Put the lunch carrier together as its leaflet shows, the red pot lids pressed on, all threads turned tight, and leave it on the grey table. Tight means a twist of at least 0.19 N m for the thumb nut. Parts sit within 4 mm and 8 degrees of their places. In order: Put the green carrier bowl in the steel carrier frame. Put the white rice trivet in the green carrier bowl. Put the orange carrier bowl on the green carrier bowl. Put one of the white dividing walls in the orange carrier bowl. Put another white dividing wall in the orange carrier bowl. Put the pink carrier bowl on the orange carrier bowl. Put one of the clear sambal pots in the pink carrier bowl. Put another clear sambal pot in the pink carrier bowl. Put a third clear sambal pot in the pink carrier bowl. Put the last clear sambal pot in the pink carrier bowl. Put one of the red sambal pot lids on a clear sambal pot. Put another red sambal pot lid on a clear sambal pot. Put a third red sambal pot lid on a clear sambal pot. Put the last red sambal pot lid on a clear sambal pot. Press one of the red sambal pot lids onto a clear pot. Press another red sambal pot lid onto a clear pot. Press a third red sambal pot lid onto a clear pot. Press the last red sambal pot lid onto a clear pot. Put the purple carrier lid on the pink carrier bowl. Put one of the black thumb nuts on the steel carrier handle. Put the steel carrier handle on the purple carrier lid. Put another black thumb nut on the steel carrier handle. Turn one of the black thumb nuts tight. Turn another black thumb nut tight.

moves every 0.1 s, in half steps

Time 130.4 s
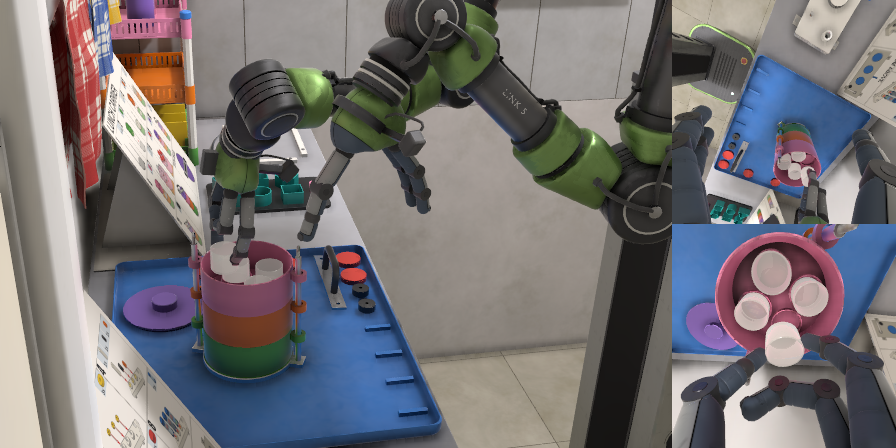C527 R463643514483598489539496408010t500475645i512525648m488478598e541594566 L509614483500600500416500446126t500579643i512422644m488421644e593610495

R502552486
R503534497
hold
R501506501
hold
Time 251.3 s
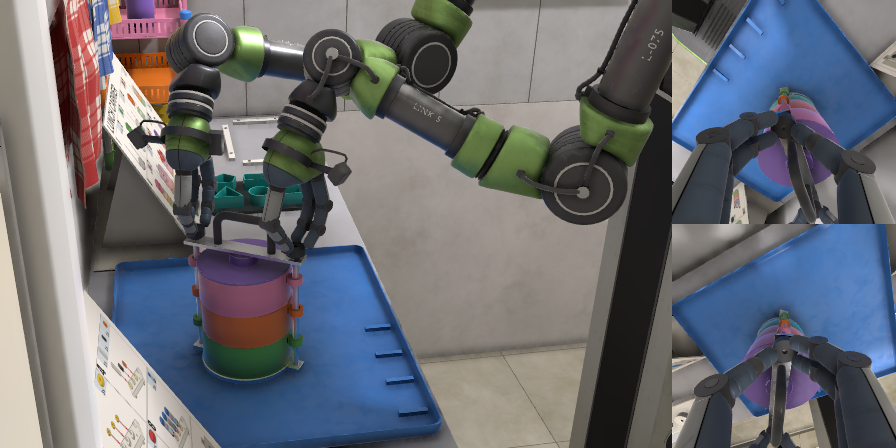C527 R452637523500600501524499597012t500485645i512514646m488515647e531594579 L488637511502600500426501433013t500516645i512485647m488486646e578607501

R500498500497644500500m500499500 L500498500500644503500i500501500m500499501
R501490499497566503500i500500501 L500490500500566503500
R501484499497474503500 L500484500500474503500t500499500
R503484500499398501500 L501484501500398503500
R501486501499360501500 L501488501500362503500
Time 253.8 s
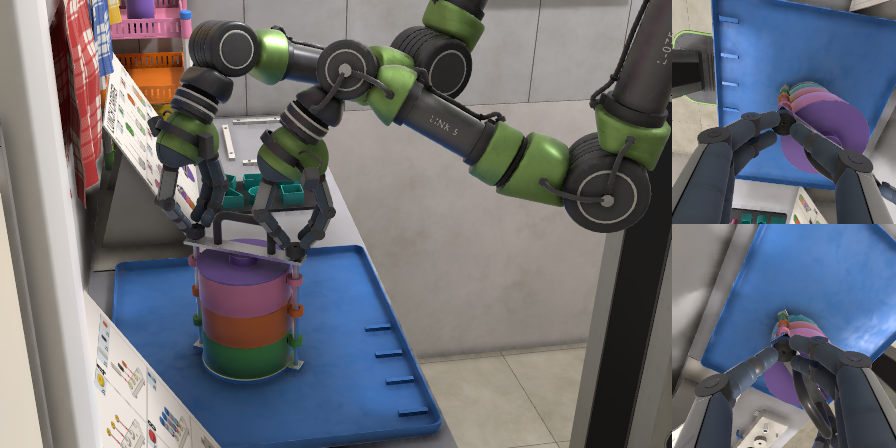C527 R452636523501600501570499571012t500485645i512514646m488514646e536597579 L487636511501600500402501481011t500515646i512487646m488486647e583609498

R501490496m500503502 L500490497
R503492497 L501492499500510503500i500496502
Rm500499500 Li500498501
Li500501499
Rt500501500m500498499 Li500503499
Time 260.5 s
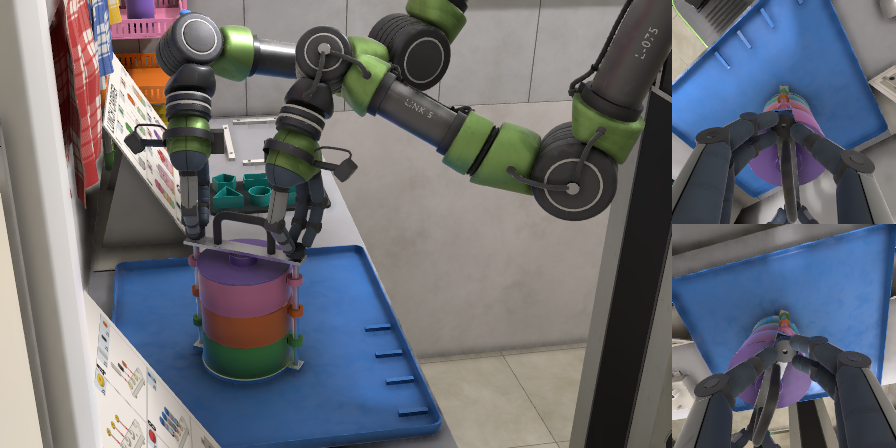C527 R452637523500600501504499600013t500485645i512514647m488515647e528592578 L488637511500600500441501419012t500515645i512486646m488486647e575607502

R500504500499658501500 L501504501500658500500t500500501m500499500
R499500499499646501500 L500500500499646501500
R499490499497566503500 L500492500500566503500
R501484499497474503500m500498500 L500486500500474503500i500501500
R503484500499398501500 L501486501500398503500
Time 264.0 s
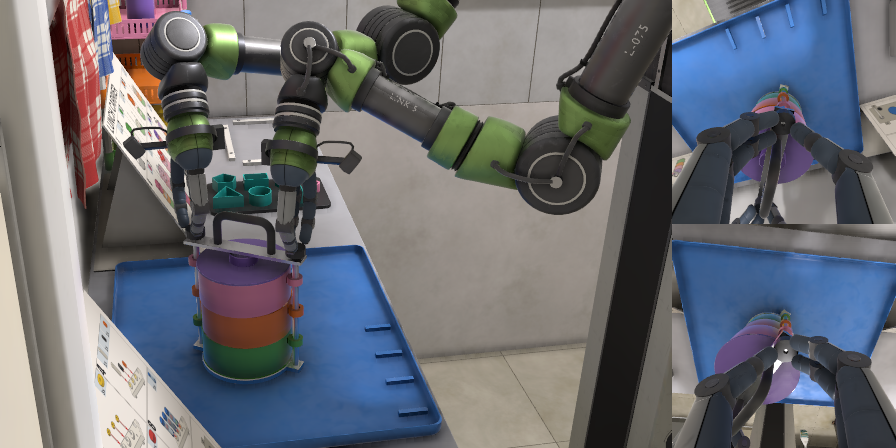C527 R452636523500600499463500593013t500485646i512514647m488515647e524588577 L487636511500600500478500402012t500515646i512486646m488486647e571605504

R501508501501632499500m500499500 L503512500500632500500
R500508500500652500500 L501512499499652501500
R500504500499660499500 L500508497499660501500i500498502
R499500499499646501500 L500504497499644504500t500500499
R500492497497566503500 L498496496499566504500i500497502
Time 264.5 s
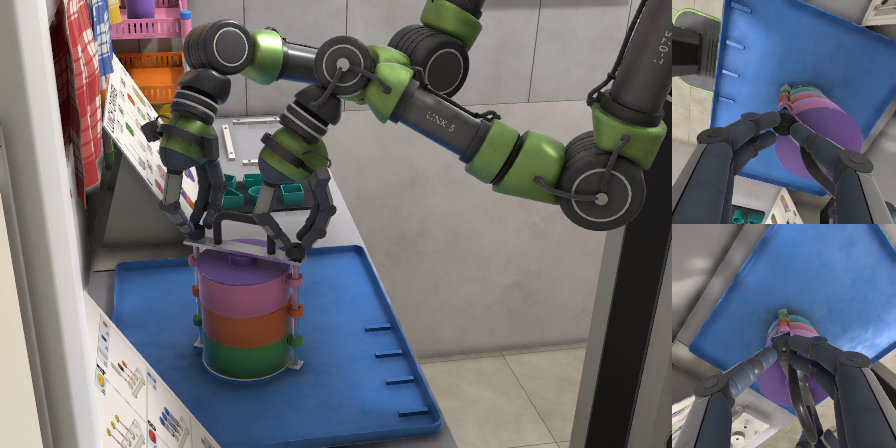C527 R453637523501600500560499580013t500484646i512514646m488514647e535596579 L488636511502600501406502466011t500515645i512488645m488486647e582608499

R500484497497472503500 L500488497499472504500
R501484499499398501500t500501500 L500488497500398503500i500496502
R501486501499360501500 L501488501499362501500
R503494500499346501500 L501494501499348501500i500501500
R503500500496350502500 L501500501499350501500
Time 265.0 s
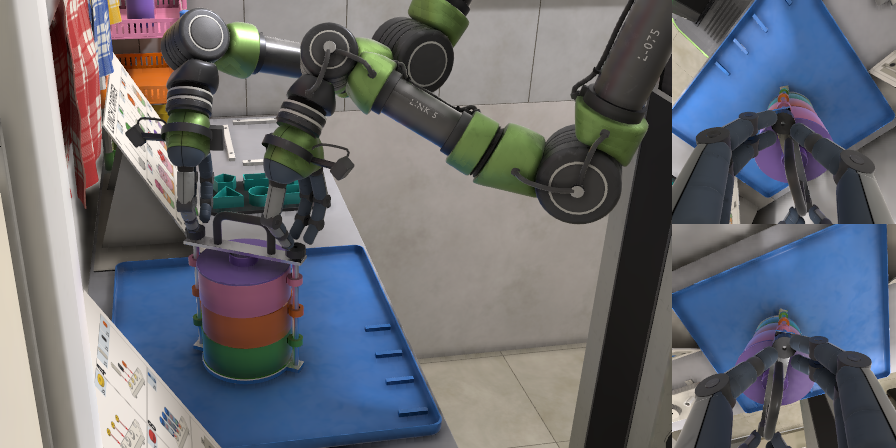C527 R453635523500600501495499600012t500485646i512514647m488514647e530593579 L488635511501600501448501415013t500515645i512485647m488486647e577607501

R503508497496388502500 L503510500499388501500t500500501
R503514497497444500500 L501516499499442501500
R501514499497522500500 L501516499499520501500
R501510501500586500500 L501510501500586500500
R501508501500630500500 L501508501500632500500
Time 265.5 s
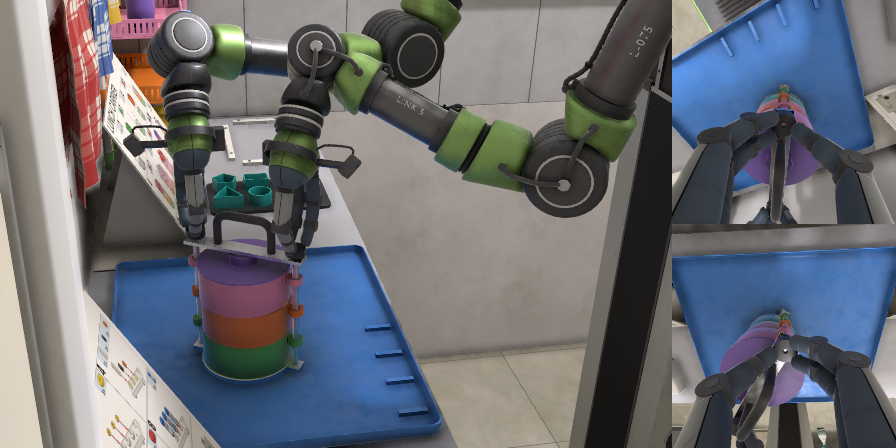C527 R452637523500600500484500599012t500485646i512514646m488514646e526590578 L488637511500600501458501409012t500516646i512486646m488486647e573606503

R500508500500650500500t500499500 L500508500499652501500
R500504500499658499500 L500504500499660501500t500499499
R501500499497646500500 L499500501499646504500
R501492499496566502500 L499490501499566504500
R503484497497474503500 L500482500499472504500
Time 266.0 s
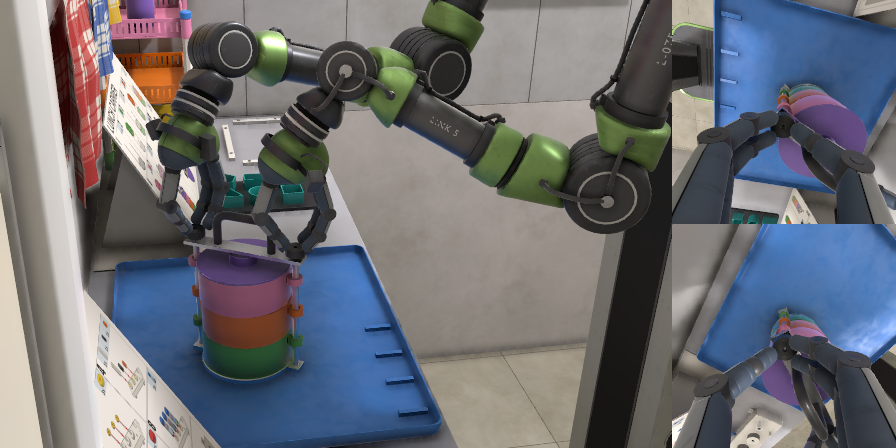C527 R453636523501600500562499579013t500484645i512514647m488514647e536597579 L488636511501600500405501469013t500515645i512486647m488485647e584609498

R501484499499398504500t500501500 L500482500500398503500
R500486500500360503500 L501488501501360501500
R501496501499346501500 L501496501501346501500
R501500499497350500500 L500502500499350501500
R503508497497388500500 L501510499497390500500
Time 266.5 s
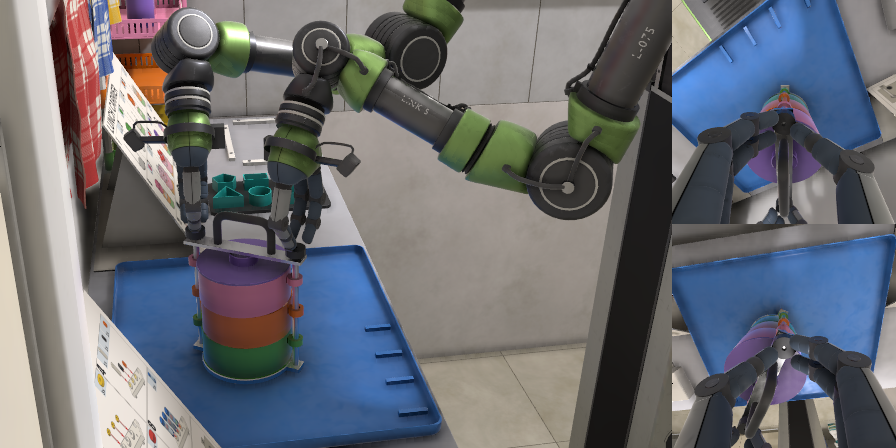C527 R453635523500600501485499599012t500485645i512514647m488514647e527591578 L488635511500600502457501410012t500515645i512486647m488485647e574606502

R503514497497444500500 L501516499497444500500
R503514500497522500500 L503514500499520501500
R501512501500586500500 L501510501500586500500
R501512501499630499500m500501501 L501508501500630500500
R501510499499652499500 L500508500500652500500t500500501
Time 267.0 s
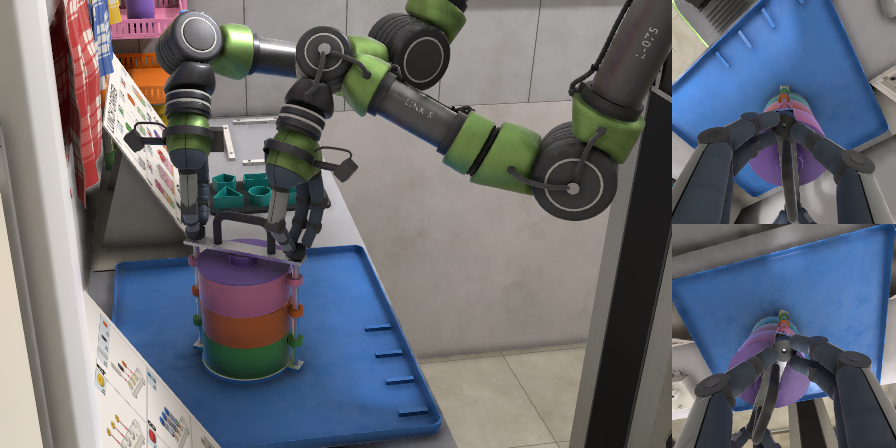C527 R452636523500600501494499600011t500485645i512514647m488512645e528592578 L488637511500600501450501414012t500515645i512487646m488485647e575607502

R501508499497658500500m500503502 L500504500499660501500
R503504497499646501500 L499500499499646504500i500498501
R501494496497566503500t500499500m500504503 L499492499499566504500
R501488496497474503500 L499484499500472503500
R503488497497398503500m500504502 L500484500500398503500
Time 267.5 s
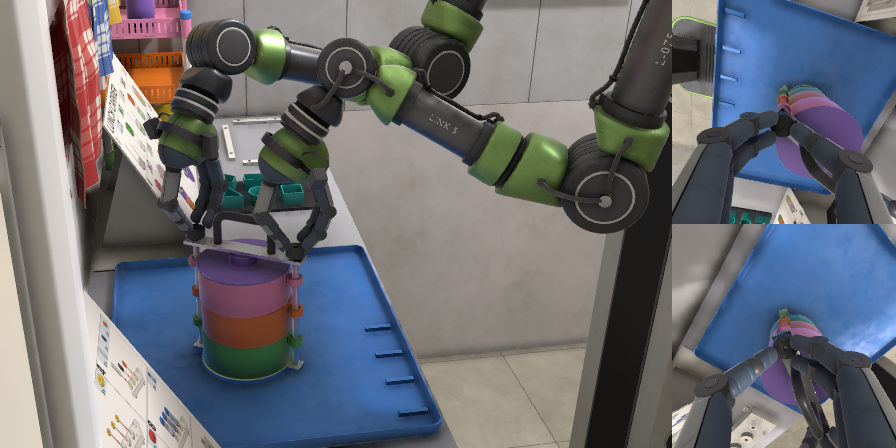C527 R453636523501600501552499585013t500485645i512515647m488515648e536597579 L488636510501600500409501458013t500515646i512485647m488485647e583609499

R501490501497360503500m500502501 L501488501500360503500i500501500
R501494501497346503500m500499499 L503496503499348501500
R503500500496350502500 L501500501499350501500
R503508497497388500500t500501500 L501510499499388501500
R503514497497444500500 L501516499499442501500
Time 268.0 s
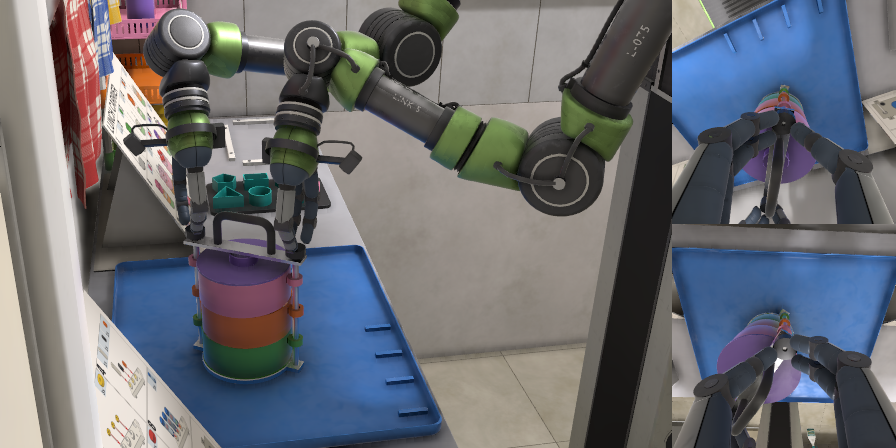C527 R453636523500600500464500593013t500485645i512514647m488514647e525589577 L488636510500600501478501403012t500515646i512486647m488485647e572606503

R501514499499522499500 L501516499499520501500
R501508501500586500500 L501510501500586500500
R501508501500630500500 L501508501500632500500
R500506500500650500500m500498500 L501508501500652500500t500500499
R500502500500658500500 L500504500499660501500i500499500
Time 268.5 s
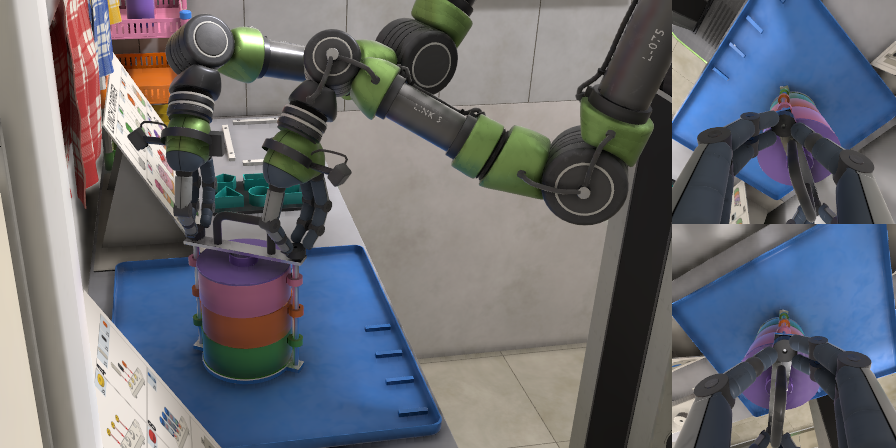C527 R453637523501600501524499597013t500485645i512514646m488515647e531594579 L488637511501600501426501433013t500516645i512486647m488485647e578607501

R499498499497646500500 L500500500499646504500t500499499
R501490499497566503500 L500490500499566504500
R501482499497474503500m500499499 L500482500500472503500t500499500
R503482500497398503500 L500482500500398503500m500501500
R500486500499360501500 L500488500499360501500
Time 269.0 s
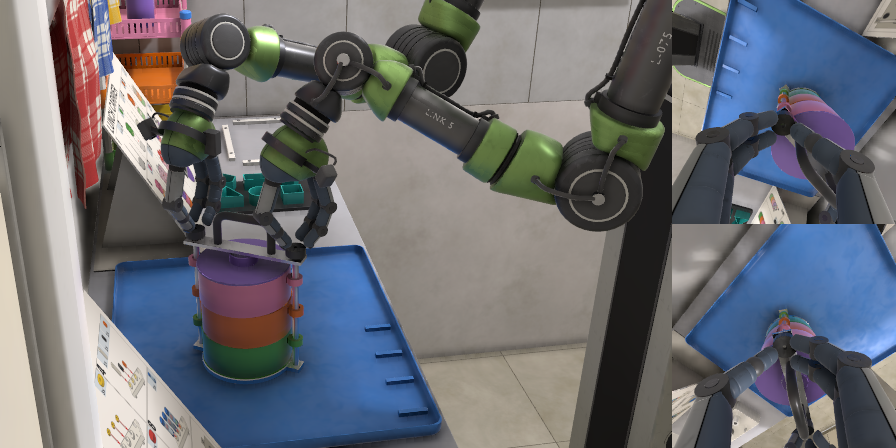C527 R453635523501600501545499589012t500485645i512515647m488513646e535596580 L488635510501600501413501451012t500515645i512485647m488486647e582608499

R500496500499346501500m500501500 L501496501499346501500
R501502499496350502500 L501502501499350501500i500501500
R503510497496390502500 L501510499499388501500
R503514497497444500500 L501516499499444501500
R503514500500522500500 L501514499499522501500
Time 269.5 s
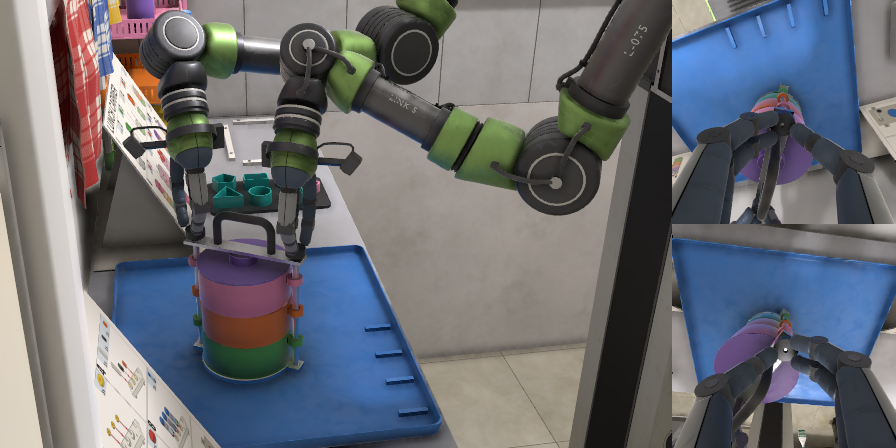C527 R452636523500600500462500592012t500485645i512514647m488514646e524588577 L487637510499600500481500402012t500515645i512486646m488486647e571605504

R503512500500586500500 L501510501500586500500
R503512500500630500500m500501502 L501508501500630500500t500500501m500499500
R503510500499650499500 L501508501500652500500
R501506499497658500500 L501504501499658501500
R501504499496654502500m500503503 L500500500499654501500
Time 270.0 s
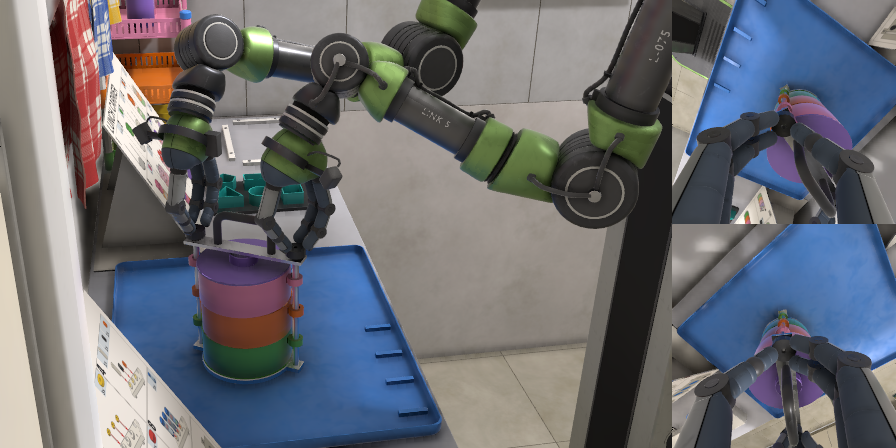C527 R452636523501600501535499594011t500485645i512514647m488512645e533595579 L488637511501600501419501442012t500515645i512486646m488486646e581608500

R500496497497614503500m500504503 L499494501499614504500m500499500
R501490496497568503500 L499488501i500499500
R500490497m500505503 L499486501
R501492499 Li500501500
Rm500501500 L501492501501504501500i500501500
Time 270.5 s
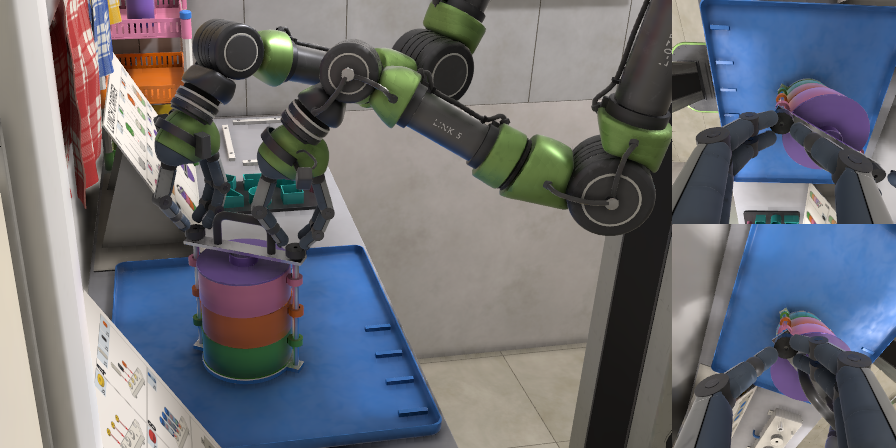C527 R452636523501600500575499566013t500485645i512514647m488516648e537597579 L487635511500600500401500487012t500515646i512485647m488485647e585609498

Rm500498499
Rm500498498
hold
R501498501499492501500 L501500499500492500500
R503496500501452501500 L501500499499452499500
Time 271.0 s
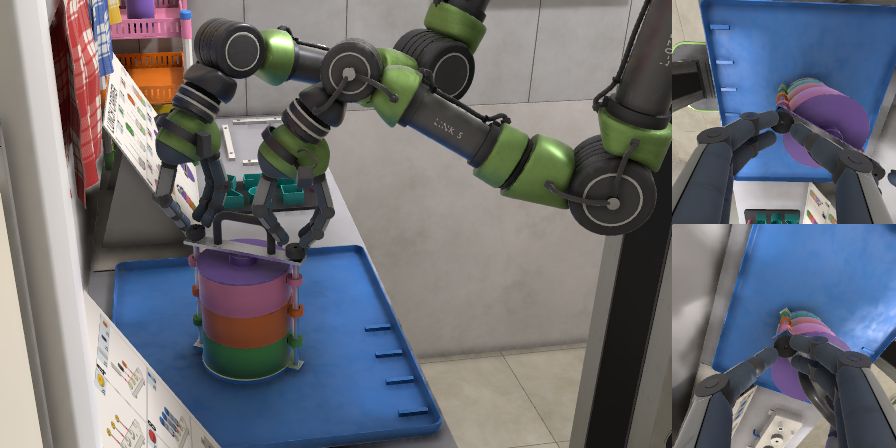C527 R452635523500600500575500566012t500485645i512514647m488514647e538597579 L487635511499600501401500487012t500515646i512486647m488485647e585609498

R503496500501406501500 L503498497499406499500
R503496500501368501500 L503498500499368499500
R501498499499350501500 L503498500497350500500
R500500500497342500500 L500500500499344501500
R501502499497348500500 L500504500497350503500
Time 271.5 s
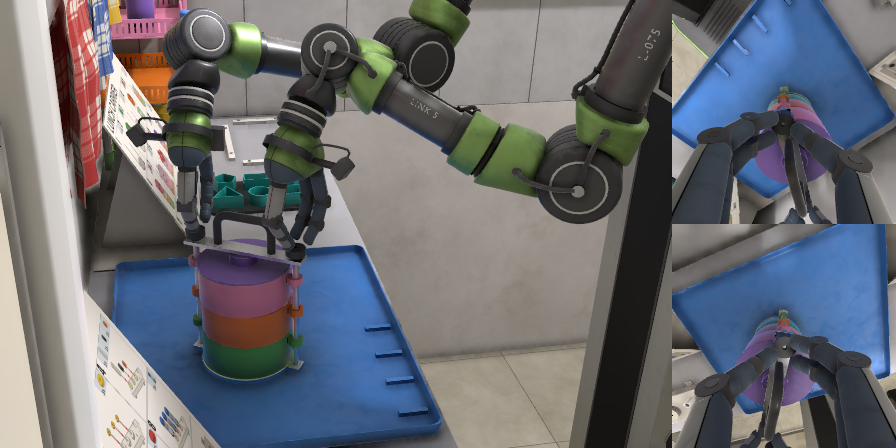C527 R453635523500600501495499600012t500485645i512514647m488514647e530593579 L488635510501600501448501415012t500515646i512486647m488485647e577607501

R501508499497388500500 L501510499499388501500
R503514497497444500500 L501516499497442500500
R503514500497522500500 L503514500499520499500
R503510500499586501500 L501510501500586500500m500501500
R501508501500630500500t500499500m500499500 L501508501500632500500
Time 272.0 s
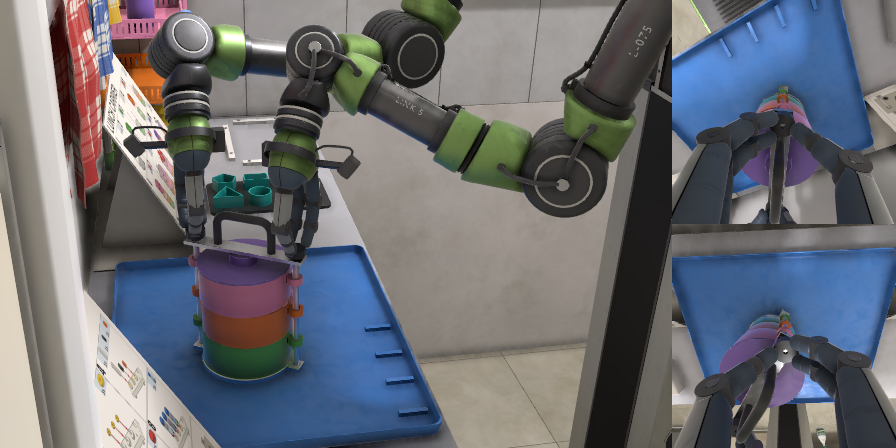C527 R452637523499600500484500599012t500485645i512514647m488515646e526590578 L487637510500600500458500409012t500515646i512486646m488486646e573606503

R501506501499650499500 L501508501500652500500t500500499
R500504500497658500500 L501504501500660500500
R501498499496644502500m500499500 L500500500499644501500
R501490499497566503500 L501492499500566503500
R503482497497474503500t500500501 L503484497499472504500
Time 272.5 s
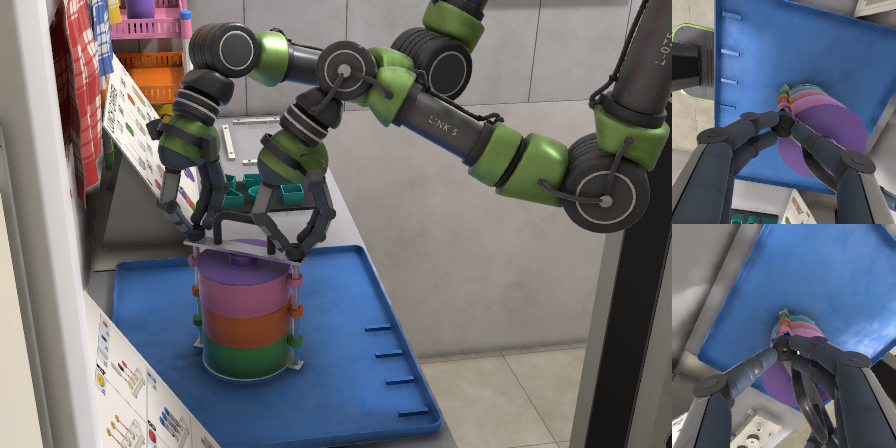C527 R452637523500600500562500578013t500484645i512514646m488514647e537597579 L488637511502600500405501470013t500516645i512486646m488486646e583609499

R501484499500398503500 L503484497500398503500t500499500m500499500
R501486499500360503500 L500488500499360501500
R503496500499346501500 L499494501499348501500
R501500499497350500500 L500502500497350503500
R501510499497390500500 L501510499497390503500
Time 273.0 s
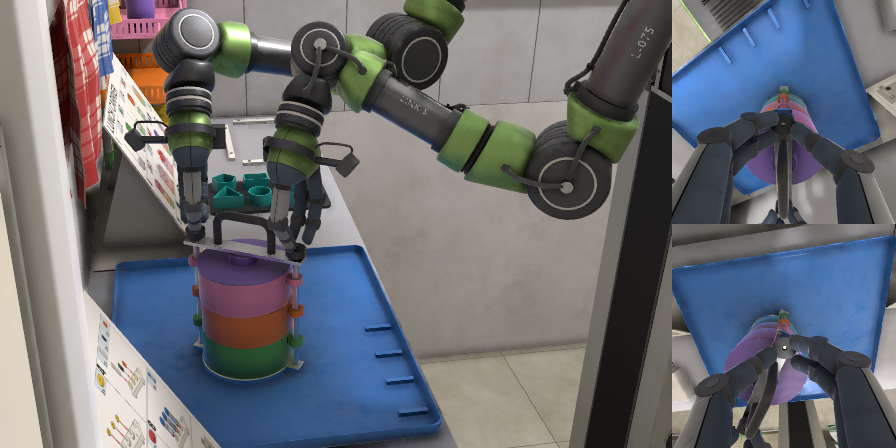C527 R453636523499600501476499597012t500484646i512514647m488514646e527591578 L488636510500600501466501406012t500515645i512486647m488485646e574606503

R503514497497444500500 L501516499497442503500
R503514500500520500500 L503514500500520500500m500501500
R503512500500586500500 L501514501500586500500
R500512500499630499500m500501501 L500512500500632497500
R501510499499652499500 L500512497499652499500i500497502
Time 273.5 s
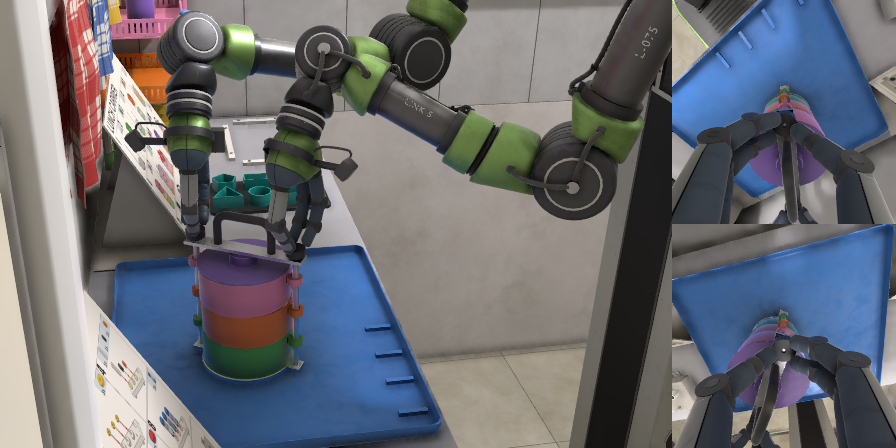C527 R452636523499600501494499600012t500484646i512514647m488512645e528592579 L488637511501600501450501414011t500515645i512488645m488486646e575607502

R501508499497658500500t500501499 L500508497499660501500i500496503
R501502496496646502500m500503502 L500504497500646503500
R501494496497566503500m500504503 L500494497499566504500t500500501i500495504
R501486496497474503500 L500488497499472504500
R503486497499398501500m500504503 L500488497499398504500i500494503
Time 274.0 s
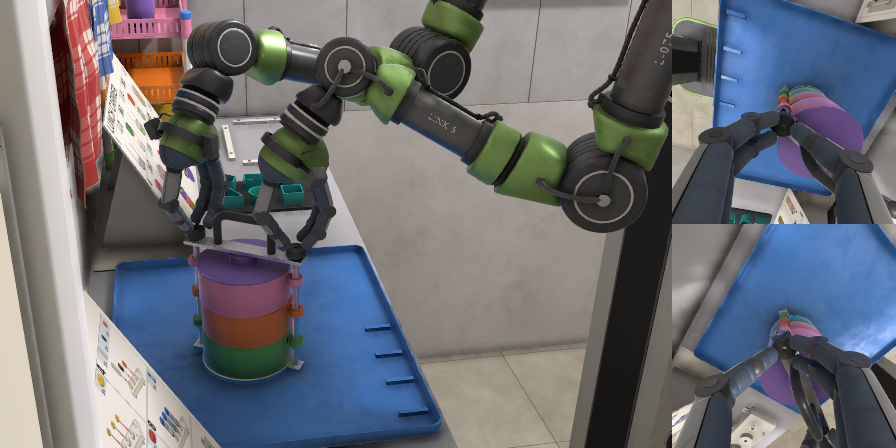C527 R453636523501600501552499585013t500485645i512514647m488515648e536597579 L488636510502600500409501458012t500515646i512485648m488486646e583609499

R501488499499360501500m500501500 L501490499500360503500i500497501
R503494500499346501500m500499499 L501494501499348504500i500501499
R503500500496350502500 L501500501497350503500
R501508499496388502500m500499499 L503510500497390503500i500502499
R501516499497444500500 L501516499499442501500
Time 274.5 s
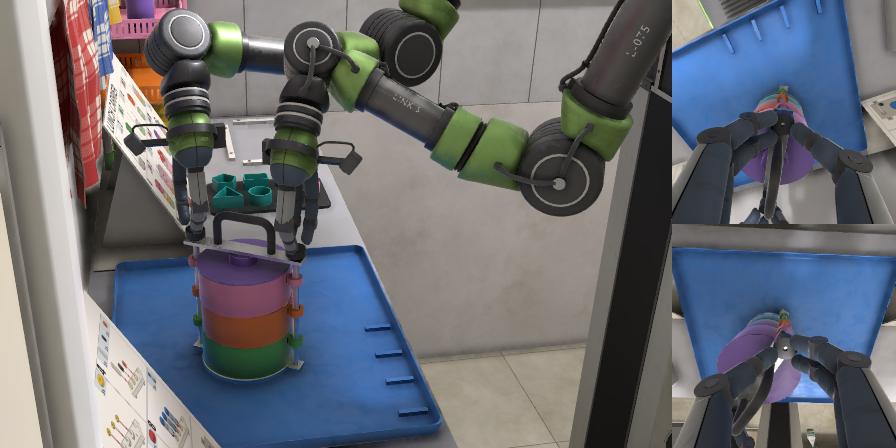C527 R453636523499600500464500593012t500485645i512514647m488514647e525589577 L488636510500600500477500403012t500515646i512485647m488486647e572606503

R501516499499522501500 L501516499500520500500
R501512499500586500500 L501510501500586500500
R501512499499630499500 L500510500500632497500t500500499
R501510499499650499500 L500508500499652499500m500499500
R501506499497658500500m500501502 L500504500500660500500
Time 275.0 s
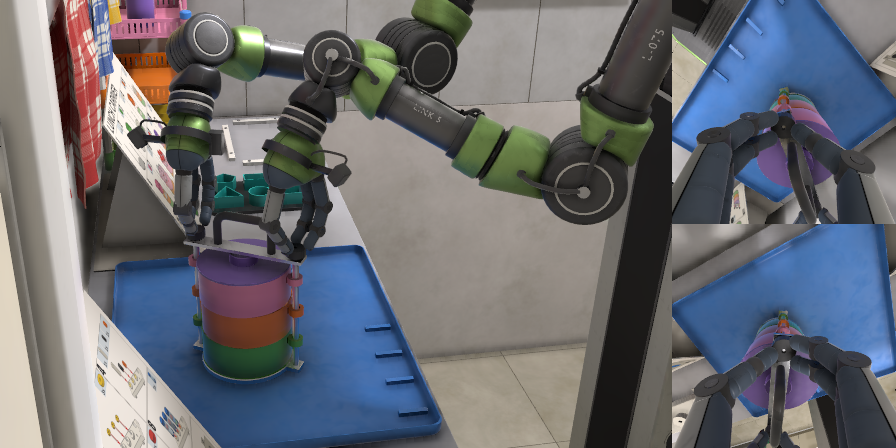C527 R452637523500600502524498597012t500485645i512514647m488513645e531594579 L488637511502600500426501433013t500516645i512486647m488487646e578607501

R500502497496646502500 L499500501500644503500t500499500m500499501
R501494496496566504500m500502503 L500490500500566503500
R501486496496474504500t500500501 L500484500500474503500m500499501
R503488497497398503500m500502502 L501484499500398503500t500498500
R501490501499362501500 L500488500500360503500t500499500
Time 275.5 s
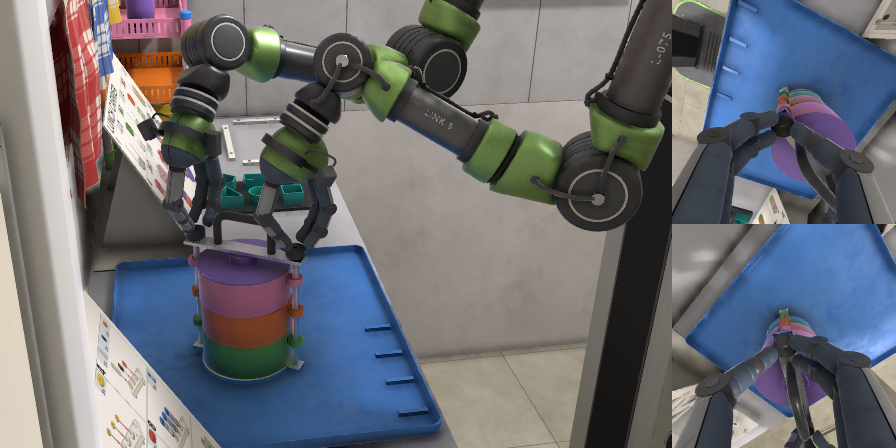C527 R453636523500600501536499593013t500485646i512514647m488515648e535596579 L488636510502600500418501443012t500515645i512486647m488486647e582608499

R501496501499346501500m500499499 L501494501497346503500
R503500500499350501500 L501500501497350503500
R503508497496388502500t500500499 L503510500497390503500
R503514497497444500500 L501516499499444501500
R501514499497522500500 L501516499500520500500
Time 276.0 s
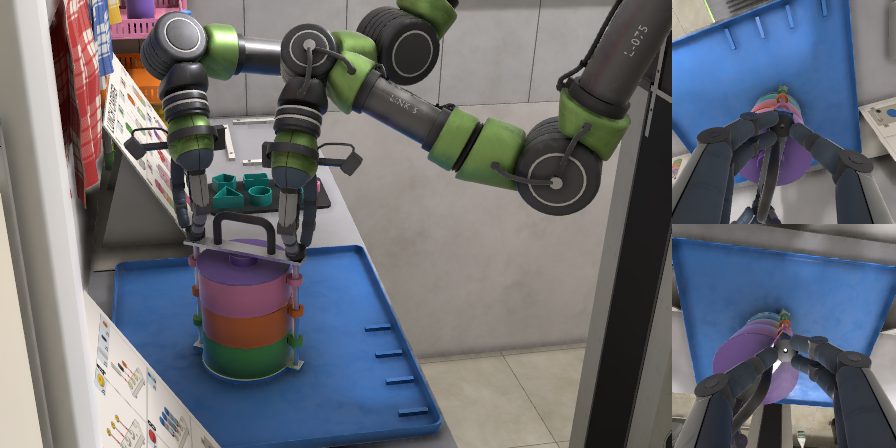C527 R453637523499600500461500592012t500485645i512514647m488514647e524589577 L488637510500600500480500402012t500515645i512486647m488486647e571605504

R501508501500586500500 L501510501500586500500t500501500
R501508501500630500500 L501510501500630500500
R500506500499650499500 L500508500499652499500
R501504499497658500500 L500506500500658500500m500499500
R500498497496646502500t500500501 L500500500499646501500
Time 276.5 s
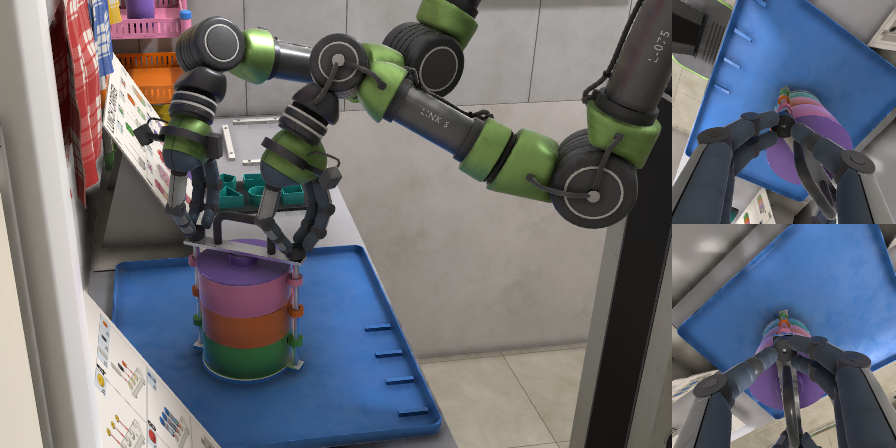C527 R452637523501600501544499590012t500485645i512513646m488514647e533595579 L488637511502600500413502450012t500516645i512487646m488487646e580608500

R501490499497566503500 L500492500500566503500
R501484499497474503500 L501484499499474504500
R501484499500398503500 L500484500500398503500t500499501
R500488500499360501500 L500488500499360501500
R501496501499346501500 L500496503499346501500
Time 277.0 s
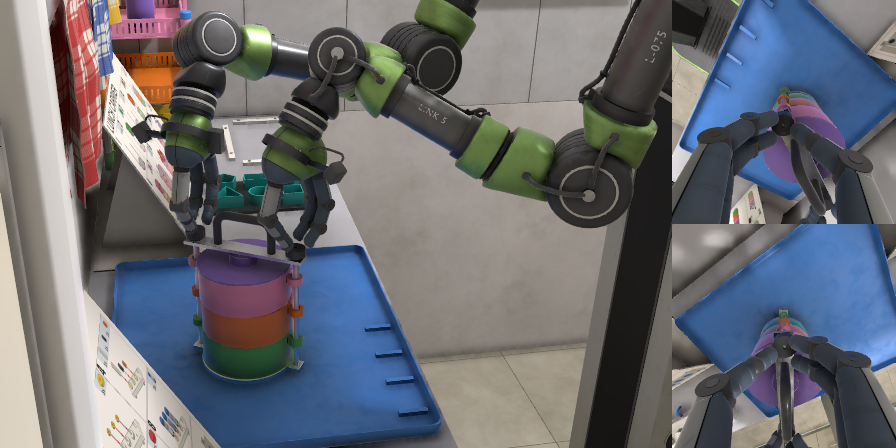C527 R453635523500600501516499599013t500485646i512514647m488514647e533595579 L488635510501600501431501427012t500515646i512486647m488486646e579608500

R501500499497350500500 L501502501497350503500
R503508497497388500500 L501510499497388503500
R503514497497444500500 L501516499497444503500
R503514500499522501500 L501514499500522500500
R501508501500586500500 L501510501500586500500t500500499
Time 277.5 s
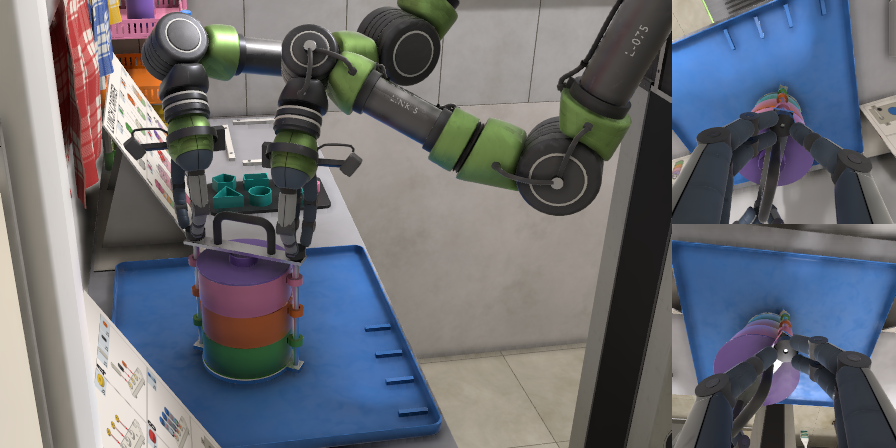C527 R453637523499600500469500595013t500485646i512514647m488514647e524589577 L488637510500600500473500404012t500515646i512486647m488486646e571605504

R501508501500630500500t500500499 L501510501500630497500t500501499
R500506500499650499500 L501508501499652499500
R500504500497658500500t500501499 L501504501500660500500
R501498499496652502500 L501500499500654503500m500499501
R501490499497614503500 L500492500502614504500
